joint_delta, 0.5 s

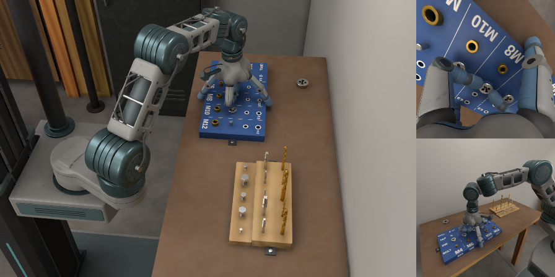R joints 30 -92 38 76 8 65 -27, 444 326 20, 6 0 -100, 13 99 0, 20, tips 0 -19 127, 107 0 151, 0 20 127, -106 0 151. Torso joints 545. Base. Camera 510 -789 980, -9 70 -71, 99 12 -2

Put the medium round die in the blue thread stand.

R498504496498500507498485t500502499i498500501m500498498r504500502
